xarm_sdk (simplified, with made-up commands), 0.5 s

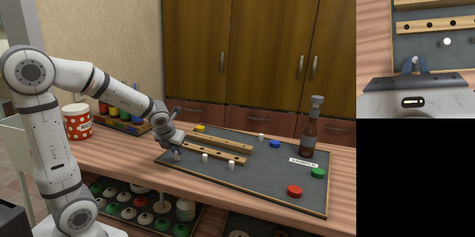R 428 -163 1188, 52 -7 -85, -13 -99 0, 19. Base. Camera -334 -500 1662, 85 37 -38, 39 -92 -1
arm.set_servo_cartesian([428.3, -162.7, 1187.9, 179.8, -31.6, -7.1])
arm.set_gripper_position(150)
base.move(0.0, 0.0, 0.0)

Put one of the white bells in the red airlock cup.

arm.set_servo_cartesian([449.3, -104.1, 1266.0, 180.3, -31.5, -3.6])
arm.set_gripper_position(116)
base.move(-0.1, 0.0, 0.0)
